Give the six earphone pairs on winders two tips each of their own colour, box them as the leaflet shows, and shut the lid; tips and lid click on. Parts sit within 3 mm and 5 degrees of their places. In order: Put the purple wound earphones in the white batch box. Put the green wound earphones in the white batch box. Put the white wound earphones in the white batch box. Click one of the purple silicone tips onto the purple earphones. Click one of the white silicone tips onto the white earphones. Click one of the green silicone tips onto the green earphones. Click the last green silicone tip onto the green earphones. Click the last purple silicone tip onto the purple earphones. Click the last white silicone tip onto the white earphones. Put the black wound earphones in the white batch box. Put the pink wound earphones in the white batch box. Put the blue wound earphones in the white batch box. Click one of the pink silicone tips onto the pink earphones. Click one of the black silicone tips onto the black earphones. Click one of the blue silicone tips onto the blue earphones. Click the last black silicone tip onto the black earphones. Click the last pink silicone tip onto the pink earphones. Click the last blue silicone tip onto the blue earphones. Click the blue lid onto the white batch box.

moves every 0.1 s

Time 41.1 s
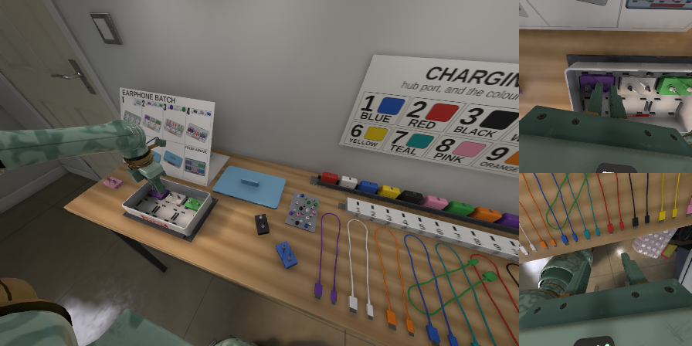C545 R619587236500600500594500466056e622547166 L414618347500600500585500447012e376541291

L500500500
hold
hold
hold
L500500500500500500510
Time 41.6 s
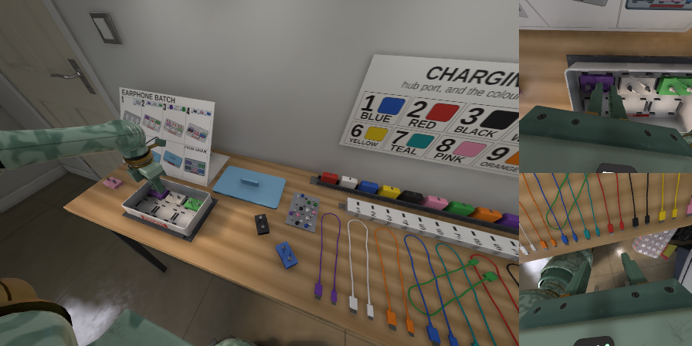C545 R619587236500600500594500466056e622547165 L414618347500600500585500447016e376541290

L500500500500500500506
hold
L499493499
L500485499
L511478497500499500500
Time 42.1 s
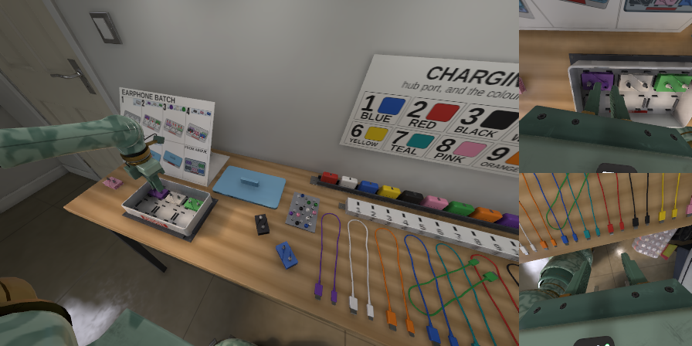C545 R619587236500600500594500466056e622547165 L414614347500600500585500447018e375541289

L527475495500498500500
L541482492500498500500
L549492491500498500505
L552498490499498500500
L553499489499498499500e525487528
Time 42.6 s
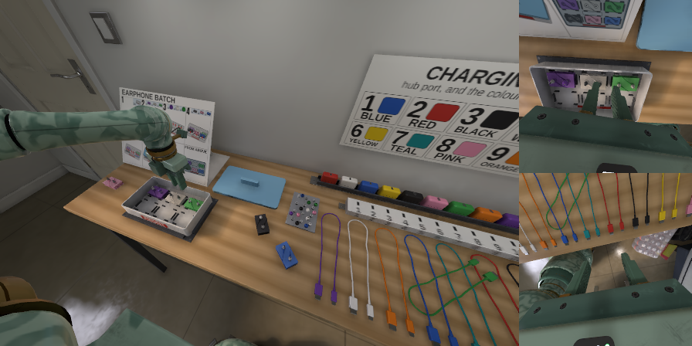C545 R619587236500600500594500466056e622547165 L439607342500600500587500451023e382537298

L553500489500498499500
L553500490500498500500
L553500489500498499500
L553500489500498499500
L553499490500498499500
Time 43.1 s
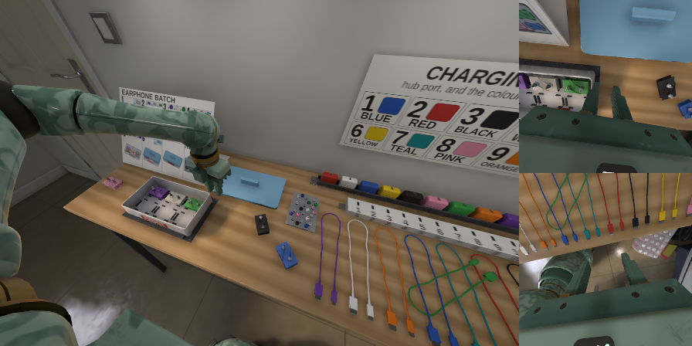C545 R619587236500600500594500466056e622547165 L468607337499600500589501454023e401531314

L553499490500497499500
L553500489500497499500
L554500490500498499500e549492515
L554499490500498499500
L553499490500498499500
